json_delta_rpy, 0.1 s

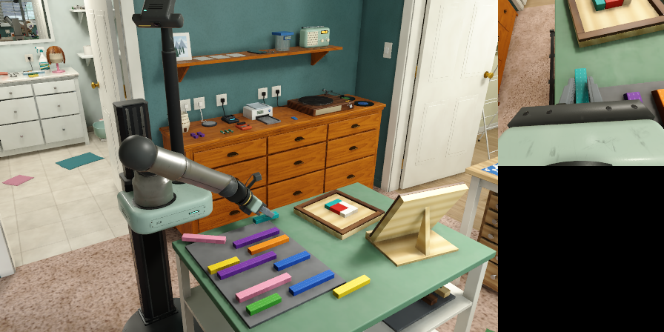R 314 338 36, 3 74 -67, 100 -4 1, 23. Base. Camera 1395 -387 783, -79 47 -40, 52 86 -2

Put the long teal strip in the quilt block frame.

{"arm": {"position": {"x": 0.0, "y": 0.1, "z": 8.8}, "grip": 0.11}}
